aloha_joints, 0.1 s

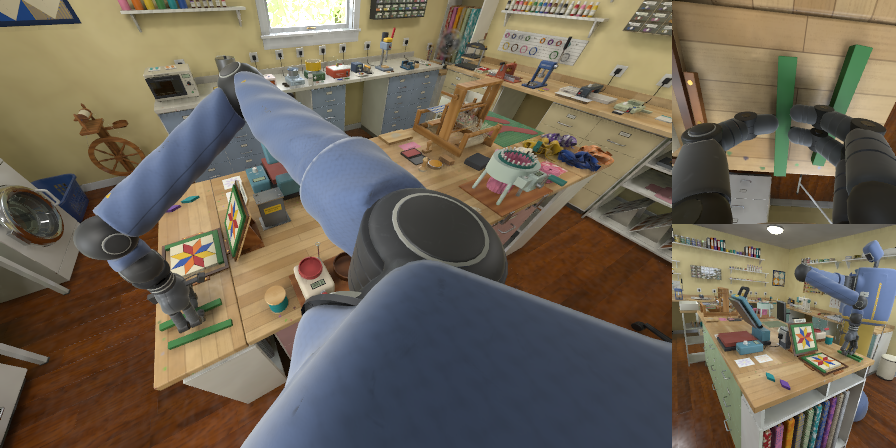R joints 95 34 -115 121 -69 -7 30, 603 -126 22, 0 0 -100, -82 57 0, 12, tips 0 -18 159, 15 16 160, -15 16 160. Torso joints 764. Base. Head -63 47. Camera 93 -77 719, 30 -61 -73, -89 -45 0
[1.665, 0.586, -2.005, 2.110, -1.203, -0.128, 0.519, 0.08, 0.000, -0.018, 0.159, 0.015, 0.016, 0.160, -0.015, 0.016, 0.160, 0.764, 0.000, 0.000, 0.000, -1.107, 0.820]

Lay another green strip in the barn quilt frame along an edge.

[1.688, 0.602, -1.991, 2.114, -1.219, -0.099, 0.509, 0.00, 0.000, -0.015, 0.157, 0.015, 0.013, 0.159, -0.015, 0.013, 0.159, 0.764, 0.000, 0.000, 0.000, -1.104, 0.821]
